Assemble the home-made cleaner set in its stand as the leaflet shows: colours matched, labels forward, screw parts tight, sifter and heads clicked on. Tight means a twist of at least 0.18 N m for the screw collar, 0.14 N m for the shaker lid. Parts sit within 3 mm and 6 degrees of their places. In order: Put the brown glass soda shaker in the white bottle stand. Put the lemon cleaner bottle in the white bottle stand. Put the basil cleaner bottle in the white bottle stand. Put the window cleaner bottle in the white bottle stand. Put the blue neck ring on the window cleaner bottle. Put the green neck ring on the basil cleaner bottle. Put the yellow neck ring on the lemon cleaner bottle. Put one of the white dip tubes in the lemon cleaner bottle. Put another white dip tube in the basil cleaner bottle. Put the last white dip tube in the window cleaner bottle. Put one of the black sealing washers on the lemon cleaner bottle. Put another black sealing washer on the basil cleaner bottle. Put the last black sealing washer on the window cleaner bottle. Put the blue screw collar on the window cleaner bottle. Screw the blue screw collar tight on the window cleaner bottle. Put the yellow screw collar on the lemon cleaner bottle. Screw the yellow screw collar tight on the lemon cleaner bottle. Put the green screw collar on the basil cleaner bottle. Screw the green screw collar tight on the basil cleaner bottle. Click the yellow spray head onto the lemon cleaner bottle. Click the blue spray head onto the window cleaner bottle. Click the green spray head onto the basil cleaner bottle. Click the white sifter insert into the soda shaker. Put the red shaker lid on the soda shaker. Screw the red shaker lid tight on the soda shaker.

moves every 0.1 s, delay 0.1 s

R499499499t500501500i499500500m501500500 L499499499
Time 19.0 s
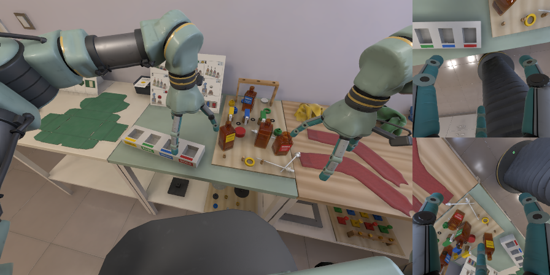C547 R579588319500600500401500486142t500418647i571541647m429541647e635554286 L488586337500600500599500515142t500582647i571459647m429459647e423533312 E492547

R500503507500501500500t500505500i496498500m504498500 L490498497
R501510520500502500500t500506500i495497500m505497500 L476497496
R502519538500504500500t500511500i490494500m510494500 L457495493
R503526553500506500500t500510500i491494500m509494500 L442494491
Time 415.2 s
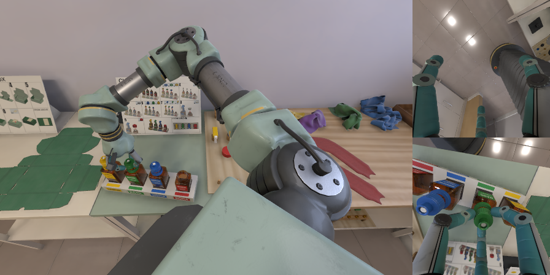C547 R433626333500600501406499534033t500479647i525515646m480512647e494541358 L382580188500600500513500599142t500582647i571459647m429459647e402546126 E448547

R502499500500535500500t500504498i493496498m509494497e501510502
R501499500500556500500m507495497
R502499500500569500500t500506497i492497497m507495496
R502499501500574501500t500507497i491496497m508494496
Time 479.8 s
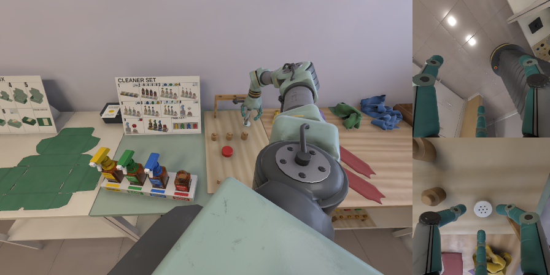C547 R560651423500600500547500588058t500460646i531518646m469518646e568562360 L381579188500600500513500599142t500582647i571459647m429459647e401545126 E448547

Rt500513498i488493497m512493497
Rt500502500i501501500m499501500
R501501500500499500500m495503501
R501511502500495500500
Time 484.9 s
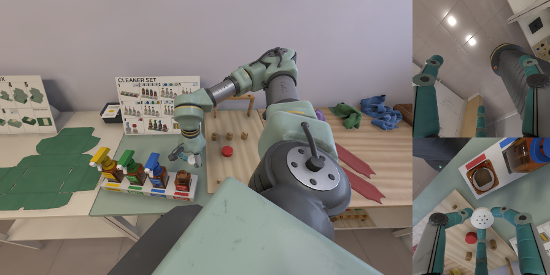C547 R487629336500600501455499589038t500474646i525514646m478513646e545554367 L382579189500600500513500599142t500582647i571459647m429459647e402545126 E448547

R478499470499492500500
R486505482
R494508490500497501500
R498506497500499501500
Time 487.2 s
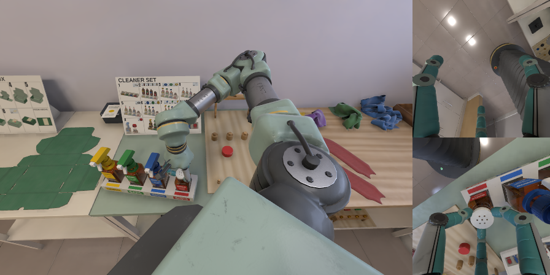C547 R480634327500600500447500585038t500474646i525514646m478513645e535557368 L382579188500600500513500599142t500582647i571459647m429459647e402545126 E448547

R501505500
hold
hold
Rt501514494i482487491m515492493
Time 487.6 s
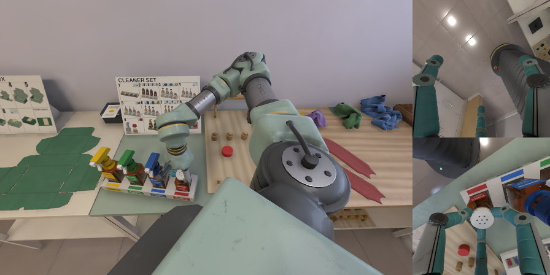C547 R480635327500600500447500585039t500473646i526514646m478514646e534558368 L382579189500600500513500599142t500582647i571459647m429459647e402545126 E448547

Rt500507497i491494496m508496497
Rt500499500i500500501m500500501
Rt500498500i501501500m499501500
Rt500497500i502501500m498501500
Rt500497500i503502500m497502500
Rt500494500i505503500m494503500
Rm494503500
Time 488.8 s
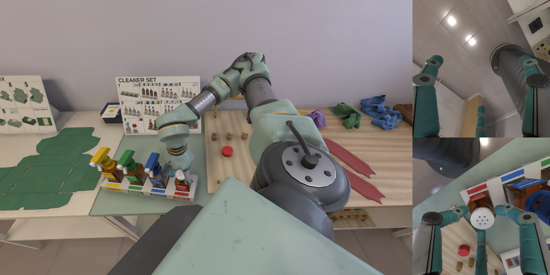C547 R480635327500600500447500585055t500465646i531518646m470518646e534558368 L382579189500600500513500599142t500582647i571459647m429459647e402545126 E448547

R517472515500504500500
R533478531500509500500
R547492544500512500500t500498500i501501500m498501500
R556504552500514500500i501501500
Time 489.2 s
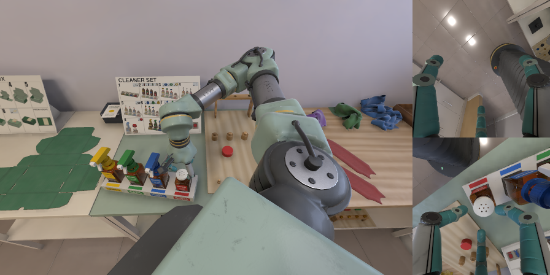C547 R486628333500600500451500587058t500463646i532519646m469519646e549554367 L382579188501600500513500599142t500582647i571459647m429459647e402545126 E448547

R558513554500515500500t500498500i502501500m498501500
R558520554500515500500
R557525552500515500500t500498500i502501500m498501500
R555528550501514500500
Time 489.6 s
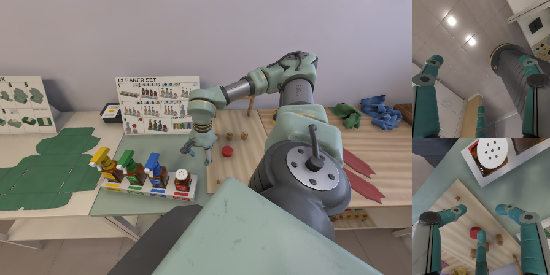C547 R503633350500600499466500594062t500461646i534519646m467520646e573556358 L381579189500600500513500599142t500582647i571459647m429459647e401545126 E448547

R550528546501513500500t500498500i502501500m498501500
R546528541501511499500
R539525535501510499500t500498500m498501500
R533521529501508499500
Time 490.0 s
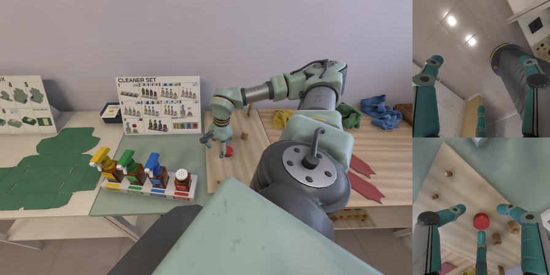C547 R518642365500600499480500598066t500459646i535520646m465521646e584558352 L381579189500600500513500599142t500582647i571459647m429459647e402545126 E448547

R525516522501506500500
R518511516501504500500
R512507510500503500500
hold
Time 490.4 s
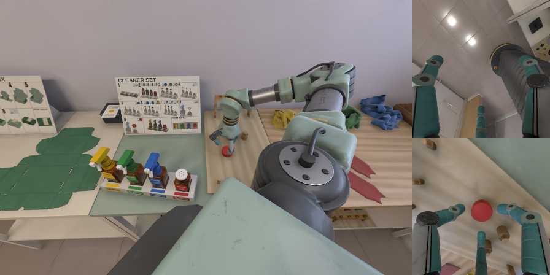C547 R526648372500600500486500599067t500458646i536521646m464521646e586558350 L381579189500600500513500599142t500582647i571459647m429459647e401545126 E448547

hold
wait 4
R500499499
R499499498
hold
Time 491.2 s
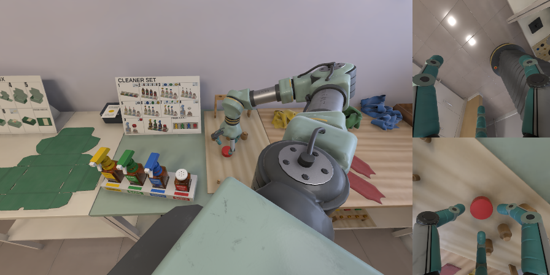C547 R527648373500600500488500599067t500458646i536521646m464521646e586558350 L381579189500600500513500599142t500582647i571459647m429459647e402545126 E448547

hold
hold
R501500500
R501509500
R501519500
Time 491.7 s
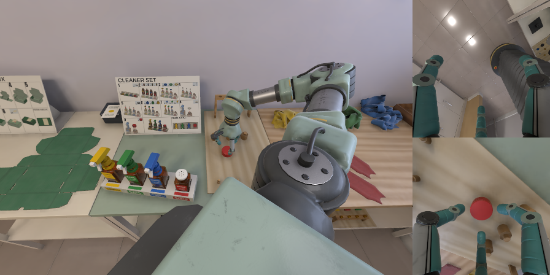C547 R527649373500600500487500599067t500458646i536521646m464521646e585558351 L381579189500600500513500599142t500582647i571459647m429459647e402545126 E448547

R501526499
R501527499
R501519499
hold
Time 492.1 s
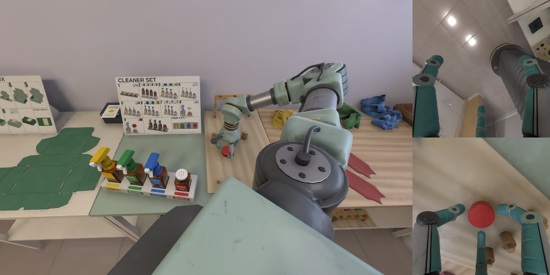C547 R527657373500600500487500599067t500458646i536521646m464521646e582559353 L381579189500600500513500599142t500582647i571459647m429459647e402545126 E448547

hold
hold
hold
Rt500504500i496498500m504498500
hold
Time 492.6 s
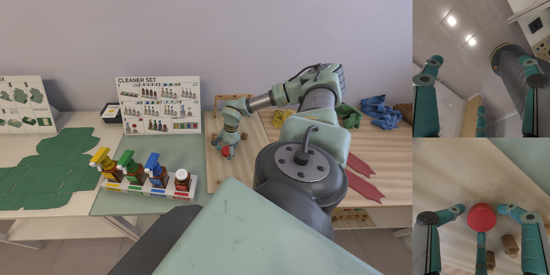C547 R527658373500600500487500599066t500459646i535520646m464521646e582559353 L381579189500600500513500599142t500582647i571459647m429459647e402545126 E448547

Rt500504500i496498500
Rt500504500i496498500m503498500
Rt500504500i496498500m503498500
Rt500504500i496498500m503498500
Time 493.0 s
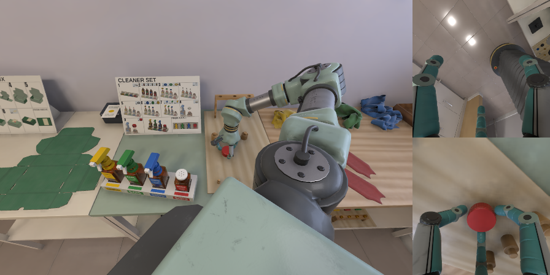C547 R527658373500600500488500599056t500464646i530518646m469518646e582559353 L381579189500600500513500599142t500582647i571459647m429459647e402545126 E448547

Rt500504500i496498500m503498500
Rt500504500i496498500m503498500
Rt500499500i500499500m499500500
Rt500502499i496497498m504498499
Rt500506498i492495497m508495498
Rt500508498i491495497m510494497
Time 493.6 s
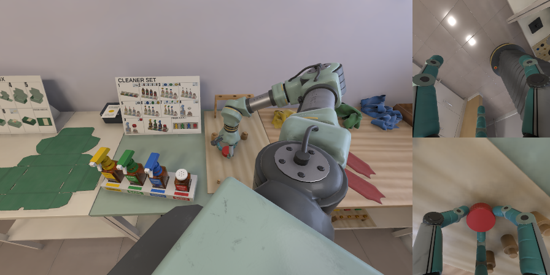C547 R527658373500600500488500599051t500466646i528516646m470517646e582559353 L381579189500600500513500599142t500582647i571459647m429459647e402545126 E448547

hold
hold
R499485498501499501500
R496471495501497501500
R485458486500490501500
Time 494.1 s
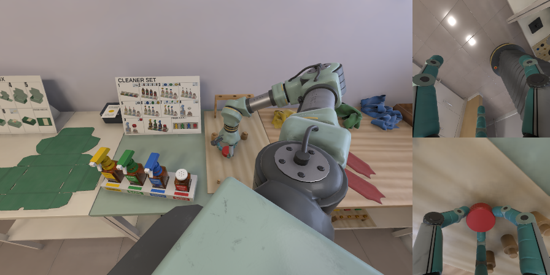C547 R527657373500600500487500599049t500467646i527516646m471517646e583559352 L381579189500600500513500599142t500582647i571459647m429459647e402545126 E448547

R474454474500482500500
R463454464500475499500
R456457458500471499500
R453460455500468500500
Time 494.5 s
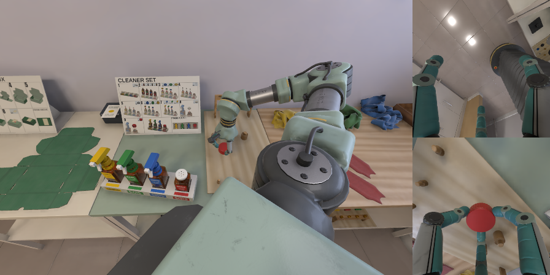C547 R519643365500600500468500595049t500467646i527516646m471517646e582558353 L381579189500600500513500599142t500582647i571459647m429459647e401545126 E448547

R451463453500467500500
R450467451500466500500
R449471450500465500500e441494528
R450477450499465500500e433492527
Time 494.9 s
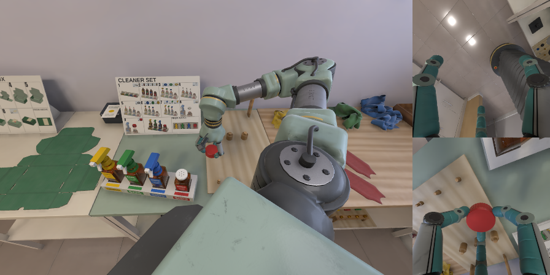C547 R503631350500600501437499577049t500467646i527516646m471517646e569557360 L381579189500600500513500599142t500582647i571459647m429459647e402545126 E448547

R451481452499466500500
R455486455499469500500
R460489460500473500500
R468494467500478500500
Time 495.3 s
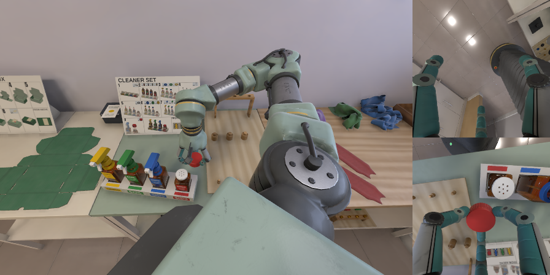C547 R488626335500600500413500549049t500467646i527516646m471517646e547554367 L382579189500600500513500599142t500582647i571459647m429459647e402545126 E448547

R475499474500482500500
R485505484499488500500
R492508491
R498507497
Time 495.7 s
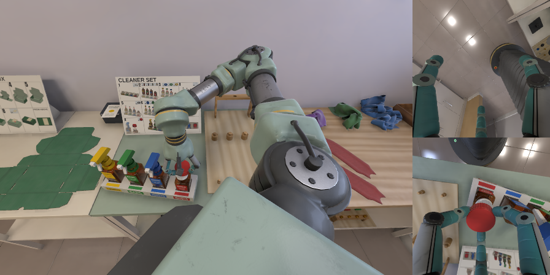C547 R480626328500600500405500532049t500467646i527516646m471517646e535554368 L382579189500600500513500599142t500582647i571459647m429459647e402545126 E448547

hold
R501501500500500501500
R501500500
hold
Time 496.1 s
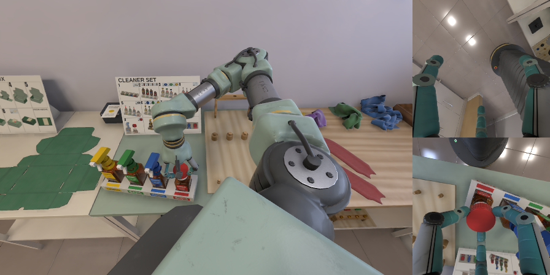C547 R479627327500600500405500531049t500467646i527516646m471517646e535555368 L382579188500600500513500599142t500582647i571459647m429459647e402545126 E448547

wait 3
R502499500
hold
hold
R502500500
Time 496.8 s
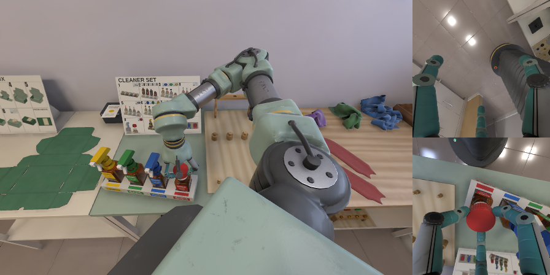C547 R479627327500600500405500531049t500467646i527516646m471517646e535555368 L382579188500600500513500599142t500582647i571459647m429459647e402545126 E448547

R502502500
R502504500
R502506500
R501506500
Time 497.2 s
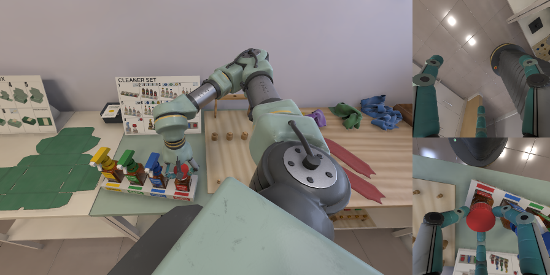C547 R479629327500600500405500531049t500467646i527516646m471517646e535556368 L382579189500600500513500599142t500582647i571459647m429459647e402545126 E448547

R501507500
R501507499
R501507499
R501506500
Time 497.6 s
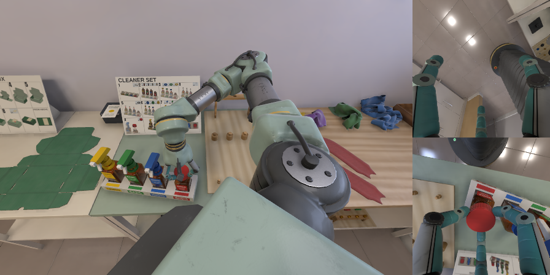C547 R480631327500600500405500531049t500467646i527516646m471517646e535557368 L382579188500600500513500599142t500582647i571459647m429459647e402545126 E448547

R501506500
R501507500
R501507500
R501507500
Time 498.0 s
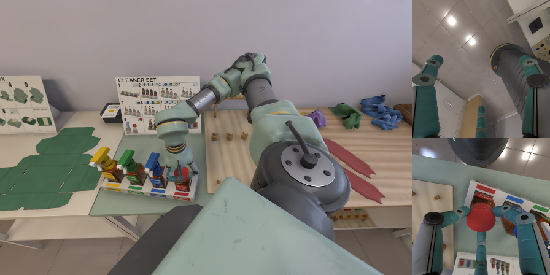C547 R479633327500600500405500531049t500467646i527516646m471516646e535559368 L382579189500600500513500599142t500582647i571459647m429459647e402545126 E448547

R501499500
hold
hold
hold
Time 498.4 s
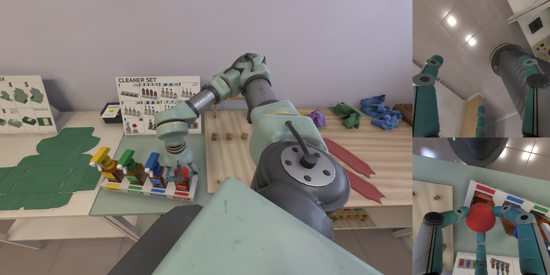C547 R479633327500600500405500531049t500467646i527516646m471516646e535559368 L381579189500600500513500599142t500582647i571459647m429459647e402545126 E448547

R502499500
hold
R502499500500503500500
R502499500500521500500
R501499500500543500500
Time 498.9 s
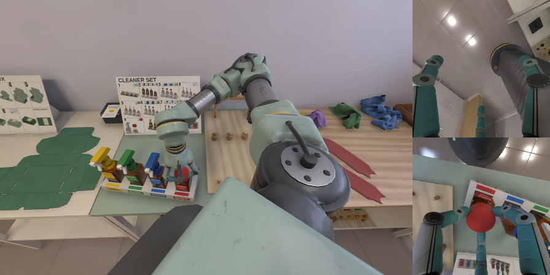C547 R479633327500600500405500532049t500467646i527515646m472517646e535559368 L382579189500600500513500599142t500582647i571459647m429459647e402545126 E448547

R501500500500562500500
R502500500500572500500
R502500500500575500500
R502500500500576500500
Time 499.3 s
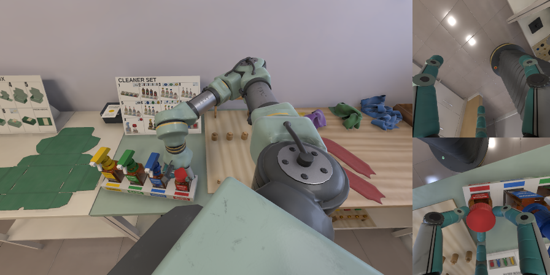C547 R479633327500600500443500582049t500467646i527515646m472517646e536563368 L382579188500600500513500599142t500582647i571459647m429459647e402545126 E448547

R501500500500576500500
R501500500500576500500i491497498m507493498
R501500499500576500500
R502500499500576500500
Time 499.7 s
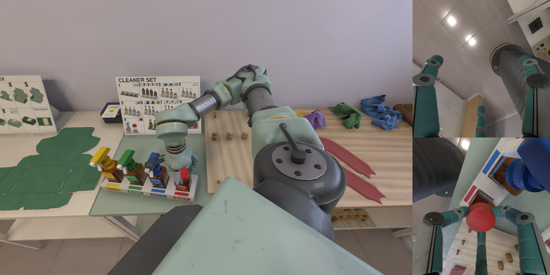C547 R479633327500600500523500597049t500467646i527516646m471517646e537569367 L382579188500600500513500599142t500582647i571459647m429459647e402545126 E448547

R502500499500576500500
R502500499500576500500
R501500500500576500500
R501500500500576500500
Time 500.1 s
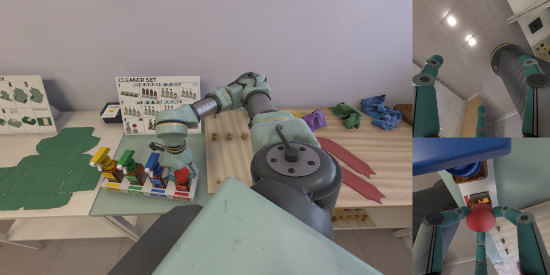C547 R480634327500600500588500548049t500467646i527516646m471516646e538574366 L382579188500600500513500599142t500582647i571459647m429459647e402545126 E448547

R501500500500576500500
R501500499500576500500
R501500499500576500500
R501500499500576500500i492496498m509495497
